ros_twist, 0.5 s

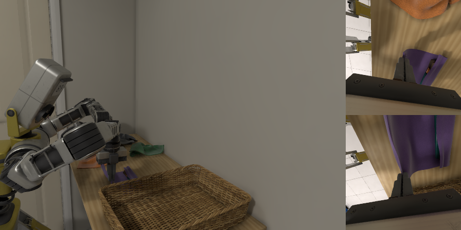R 339 -149 80, -3 -1 -100, 100 6 -3, 2. L 330 27 80, -3 0 -100, 100 6 -3, 2. Base. Camera 180 -1028 532, 43 88 -21, 90 -43 4

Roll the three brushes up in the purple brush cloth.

right_twist: {linear: {x: 0.087, y: 0.005, z: 0.061}, angular: {x: 0.00, y: 0.06, z: 0.00}}
right_gripper: {position: 0.000}
left_twist: {linear: {x: 0.089, y: 0.005, z: 0.060}, angular: {x: -0.01, y: 0.06, z: 0.00}}
left_gripper: {position: 0.000}
cmd_vel: {linear: {x: 0.000, y: 0.000}, angular: {z: 0.000}}
